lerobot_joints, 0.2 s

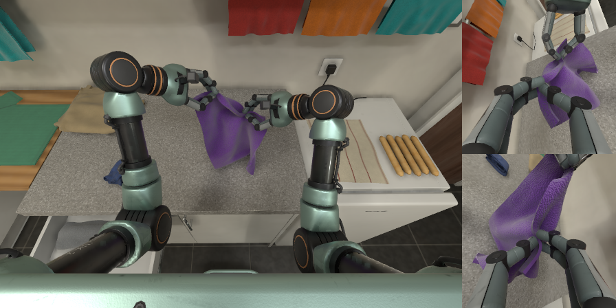R joints 18 -8 115 35 -95 -1, 562 -54 392, 47 67 -58, 77 1 64, 0, tips 0 -9 143, 12 4 145, -12 7 146. L joints 27 -8 117 35 -103 6, 567 51 463, 48 -67 -57, -76 0 -64, 0, tips 0 8 143, 12 0 143, -12 -6 145. Torso joints 840. Base. Head 0 56. Camera 125 0 829, 56 0 -83, 0 -100 0
{"right_j1.pos": 18.1, "right_j2.pos": -7.6, "right_j3.pos": 114.8, "right_j4.pos": 34.7, "right_j5.pos": -94.8, "right_j6.pos": -0.6, "right_grip.pos": 0, "right_thumb_x.pos": 0.0, "right_thumb_y.pos": -9.3, "right_thumb_z.pos": 143.4, "right_index_x.pos": 11.5, "right_index_y.pos": 4.0, "right_index_z.pos": 144.9, "right_middle_x.pos": -11.5, "right_middle_y.pos": 6.9, "right_middle_z.pos": 145.8, "left_j1.pos": 27.3, "left_j2.pos": -8.5, "left_j3.pos": 116.9, "left_j4.pos": 34.5, "left_j5.pos": -102.7, "left_j6.pos": 6.3, "left_grip.pos": 0, "left_thumb_x.pos": 0.0, "left_thumb_y.pos": 8.2, "left_thumb_z.pos": 142.8, "left_index_x.pos": 11.5, "left_index_y.pos": 0.4, "left_index_z.pos": 142.9, "left_middle_x.pos": -11.5, "left_middle_y.pos": -5.9, "left_middle_z.pos": 145.5, "t1.pos": 840.1, "forward.pos": 0.0, "left.pos": 0.0, "turn_left.pos": 0.0, "pan.pos": 0.0, "tilt.pos": 56.1}

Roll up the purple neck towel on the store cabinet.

{"right_j1.pos": 18.5, "right_j2.pos": -7.9, "right_j3.pos": 111.1, "right_j4.pos": 33.1, "right_j5.pos": -91.9, "right_j6.pos": -2.8, "right_grip.pos": 0, "right_thumb_x.pos": 0.0, "right_thumb_y.pos": 1.2, "right_thumb_z.pos": 138.2, "right_index_x.pos": 11.5, "right_index_y.pos": -3.0, "right_index_z.pos": 141.4, "right_middle_x.pos": -11.5, "right_middle_y.pos": -4.0, "right_middle_z.pos": 140.8, "left_j1.pos": 26.8, "left_j2.pos": -9.7, "left_j3.pos": 113.9, "left_j4.pos": 30.7, "left_j5.pos": -100.1, "left_j6.pos": 3.4, "left_grip.pos": 0, "left_thumb_x.pos": 0.0, "left_thumb_y.pos": -1.0, "left_thumb_z.pos": 138.3, "left_index_x.pos": 11.5, "left_index_y.pos": 4.3, "left_index_z.pos": 140.9, "left_middle_x.pos": -11.5, "left_middle_y.pos": 3.2, "left_middle_z.pos": 141.0, "t1.pos": 840.1, "forward.pos": -0.1, "left.pos": 0.0, "turn_left.pos": 0.0, "pan.pos": 0.0, "tilt.pos": 56.1}
